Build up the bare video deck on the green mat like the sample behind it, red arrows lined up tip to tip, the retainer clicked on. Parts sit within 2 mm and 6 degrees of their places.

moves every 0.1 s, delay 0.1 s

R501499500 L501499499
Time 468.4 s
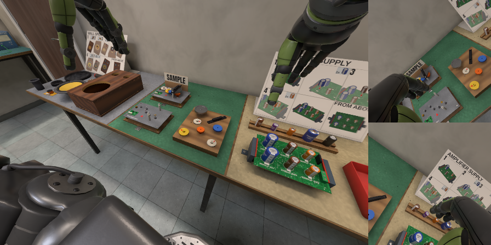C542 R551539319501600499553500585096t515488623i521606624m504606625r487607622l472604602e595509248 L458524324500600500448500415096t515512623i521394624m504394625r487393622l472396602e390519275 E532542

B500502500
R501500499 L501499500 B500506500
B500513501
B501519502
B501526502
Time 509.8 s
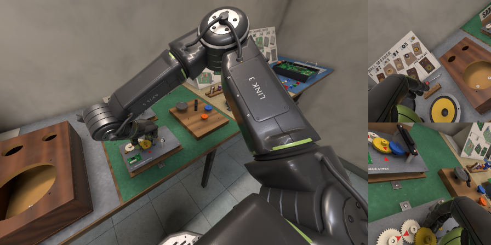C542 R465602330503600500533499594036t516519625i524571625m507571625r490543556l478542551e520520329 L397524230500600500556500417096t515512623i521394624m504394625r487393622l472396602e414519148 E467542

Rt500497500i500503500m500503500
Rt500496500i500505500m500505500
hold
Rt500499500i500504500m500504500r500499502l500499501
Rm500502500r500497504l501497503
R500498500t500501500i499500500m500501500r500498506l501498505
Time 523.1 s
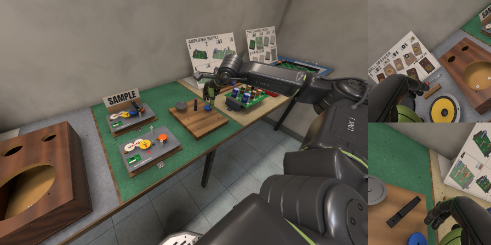C542 R530595387501600500482500598050t515514624i524579625m506579625r490540566l478539559e599550321 L397524230500600500556500417096t515512623i521394624m504394625r487393622l472396602e413519148 E467542

R499500500
R499505500
R499511499
R500513500
R500511500
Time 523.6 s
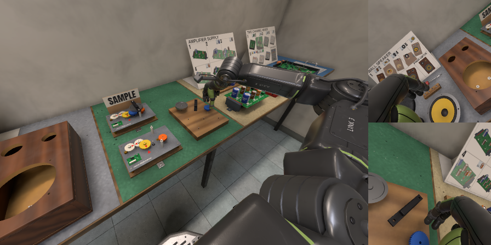C542 R530598386501600500482500598050t515514624i524579625m506579625r490540566l478539559e599551321 L397524230500600500556500417096t515512623i521394624m504394625r487393622l472396602e413519148 E467542

R499508500
R499505500
hold
hold
Rt500505500i500495500m500495500
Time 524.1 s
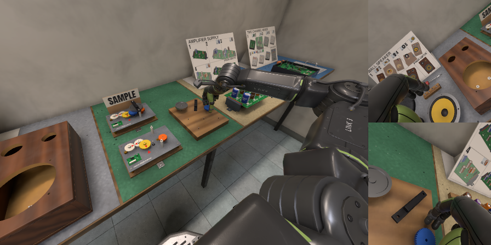C542 R530601386501600500482500598050t515514624i524579625m506579625r490540566l478539559e599552321 L397524230500600500556500417096t515512623i521394624m504394625r487393622l472396602e413519148 E467542

hold
Rt500505500i500495500m501495500
Rt500504500i500495500m501495500
Rt500504500i500495500m500495500
Ri500495500m500495500
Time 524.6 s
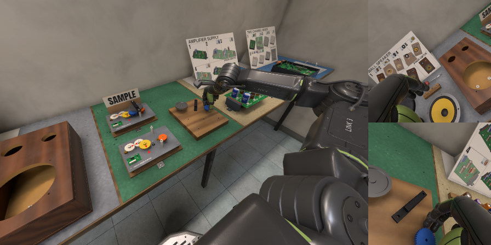C542 R530601386501600500482500598035t515521624i524571625m507571625r490540566l478539559e599552321 L397524230500600500556500417096t515512623i521394624m504394625r487393622l472396602e413519148 E467542

Rt500504500i500495500m500495500
Rt500499500i499500500m500498500
Rt501505499i499498499m500498499
Rt501511498i499496499m500496498r500500498l501500498
Rt501515497i500493499m500494498r500500497
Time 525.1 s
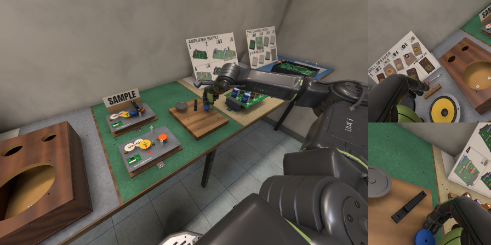C542 R530601386501600500482500598032t515522624i523569625m507569625r490540565l479539559e599552321 L397524230500600500556500417096t515512623i521394624m504394625r487393622l472396602e413519148 E467542

Rl501500497
Rt501514497i499492498m499492498r500500497
R500497501r500500497l500500498
R500493501r500500497l500500498
R499486500r500500497l500500498
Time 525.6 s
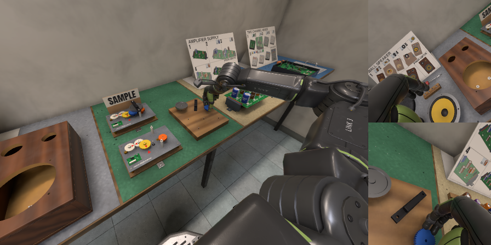C542 R530600386501600500482501598030t515523624i524568625m506568625r491540561l479540555e599552321 L397524230500600500556500417096t515512623i521394624m504394625r487393622l472396602e413519148 E467542

R499481500e500493499
R499487500m500494498r500501498l500501498
R499495500500500500500
hold
Rt500514497r499501499l500501498
hold
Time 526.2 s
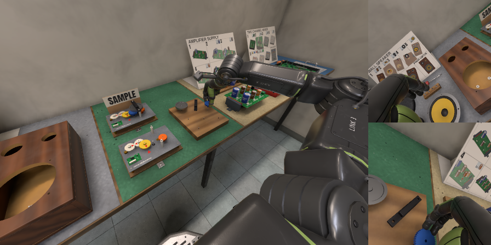C542 R530595386501600500482500598030t515523624i524568625m506567625r491541558l479541553e599550321 L397524230500600500556500417096t515512623i521394624m504394625r487393622l472396602e413519148 E467542

hold
Rr500501499
hold
hold
R494495495
R487490489
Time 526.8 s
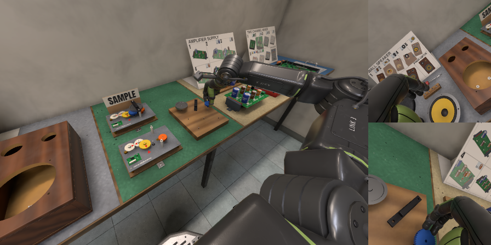C542 R530594386501600500482500598030t515523624i524568625m506568625r490542556l478541551e599549321 L397524230500600500556500417096t515512623i521394624m504394625r487393622l472396602e413519148 E467542

R474488477
R463488466
R457489461499500499500
R456492460e471476516
R456495460499500499500e467474516
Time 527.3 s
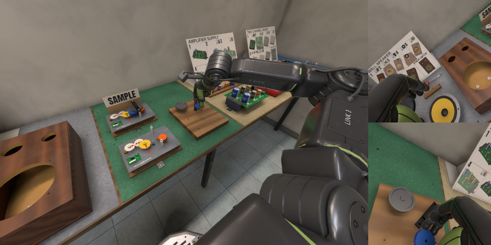C542 R512589370501600500482501598030t515523624i524568625m506568625r490542556l478541551e589541327 L397524230500600500556500417096t515512623i521394624m504394625r487393622l472396602e413519148 E467542

R457495461499500499500e463474515
R457497461e457474514
R457498461e453475512
R457501460498500499500e448478510
R457504461e444481507
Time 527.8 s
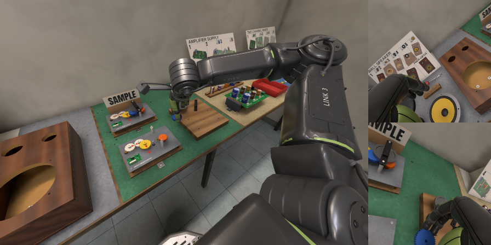C542 R489587347503600499482501598030t515523624i524568625m506568625r490542556l478541551e564527334 L397524230500600500556500417096t515512623i521394624m504394625r487393622l472396602e413520148 E467542

R462507466
R469510471
R481511482
R491510492
R498506498
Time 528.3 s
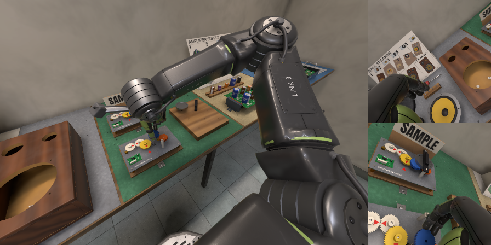C542 R472592332504600498482502598030t515523624i524568625m506568625r490542556l478541551e544524336 L397524230500600500556500417096t515512623i521394624m504394625r487393622l472396602e414519148 E467542

hold
hold
hold
hold
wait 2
R502500501
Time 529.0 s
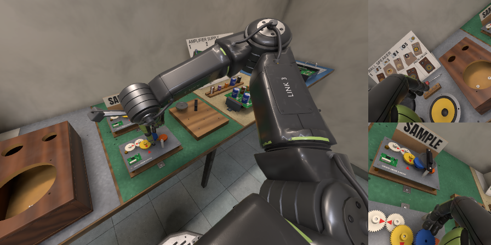C542 R472593332504600498482503598030t515523624i524568625m506568625r490542556l478541551e544524336 L397524230500600500556500417096t515512623i521394624m504394625r487393622l472396602e413519148 E467542

hold
hold
hold
R501501501
R501502501
R501502501
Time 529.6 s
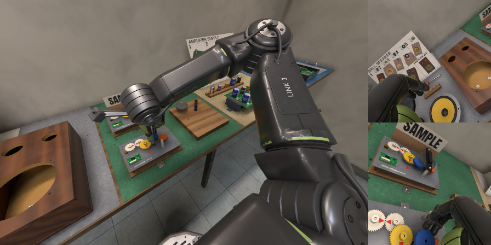C542 R472594332504600498482503598030t515523624i524568625m506568625r490542556l478541551e544525336 L397524230500600500556500417096t515512623i521394624m504394625r487393622l472396602e413519148 E467542

R500502501
R500502501
R501503500
R501504500
R501504500
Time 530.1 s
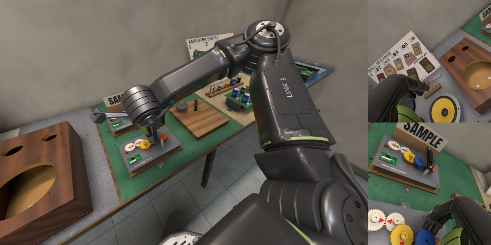C542 R472594332503600498482502598030t514523624i524568625m506568625r490542556l478541551e544525336 L397524230500600500556500417096t515512623i521394624m504394625r487393622l472396602e413519148 E467542

hold
hold
R501500500
R501496500500500500500
R500496500502500500500
R499497499503500500500
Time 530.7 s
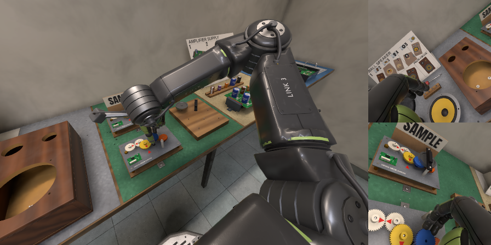C542 R472594332503600499482501598030t514523624i524568625m506568625r490542556l478541551e544524336 L397524230500600500556500417096t515512623i521394624m504394625r487393622l472396602e413519148 E467542

R500499499
hold
R501500501
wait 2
R501500502499500499500
R501501503498500499500
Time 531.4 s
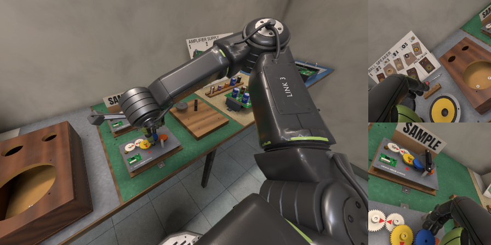C542 R472593332504600501482500598030t514523624i524568625m506568625r490542556l478541551e543524336 L397524230500600500556500417096t515512623i521394624m504394625r487393622l472396602e413519148 E467542

R501502502498500500500
R501502501
R500502500
R500503500
R501504500
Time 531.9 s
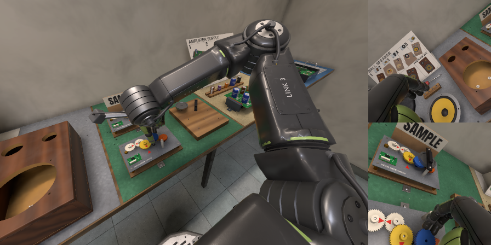C542 R472594332504600499482502598030t514523624i524568625m506568625r490542556l478541551e543525336 L397524230500600500556500417096t515512623i521394624m504394625r487393622l472396602e413519148 E467542

R501505500
hold
hold
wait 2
R501503500
R501502500
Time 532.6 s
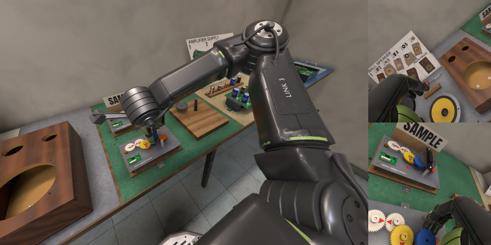C542 R472595332504600499482502598030t514523624i524568625m506568625r490542556l478541551e543525337 L397524230500600500556500417096t515512623i521394624m504394625r487393622l472396602e413519148 E467542

R501501500
hold
R500500499
hold
R499500501
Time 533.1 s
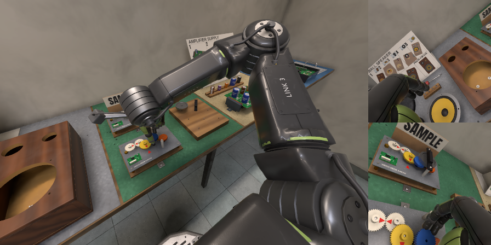C542 R472594332504600499482502598030t514523624i524568625m506568625r490542556l478541551e543525336 L397524230500600500556500417096t515512623i521394624m504394625r487393622l472396602e413519148 E467542

R500499503
hold
R501499502
R502499501
R502500501
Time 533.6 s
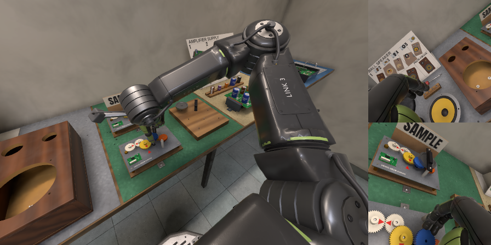C542 R472594332504600499482502598030t514523624i524568625m506568625r490542556l478541551e544525336 L397524230500600500556500417096t515512623i521394624m504394625r487393622l472396602e413519148 E467542

R501501501
R501502501
Rt503515497r500501499
R500502500
hold
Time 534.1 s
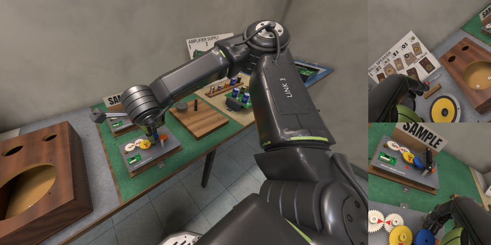C542 R472594333504600499482502598030t514523624i524568625m506568625r490543556l478541551e544525337 L397524230500600500556500417096t515512623i521394624m504394625r487393622l472396602e413519148 E467542

R501501500
R502500500
R502500499
R502499499
R501499499
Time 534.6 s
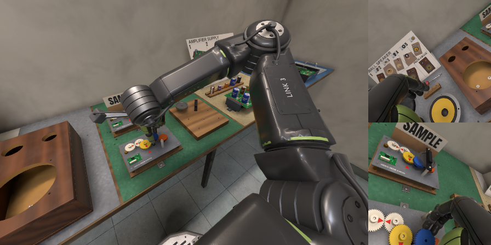C542 R473594332504600499482502598029t515523624i524568625m506568625r490543556l478541551e544525336 L397524230500600500556500417096t515512623i521394624m504394625r487393622l472396602e413519148 E467542

Rt500514497m501494498
R499500500t501511497i500494499m500494498
hold
R500500501t502512497i499494499
R501501501
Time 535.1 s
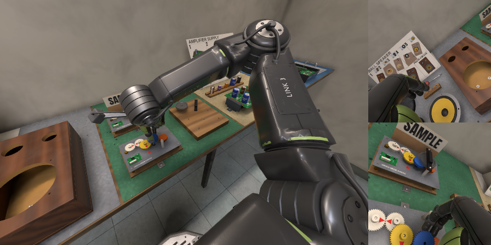C542 R472594332504600499482502598022t515527624i524564625m506564624r490543556l478541551e544525336 L397524230500600500556500417096t515512623i521394624m504394625r487393622l472396602e413519148 E467542

R501502501
hold
R501502500
R501501500
R499500501
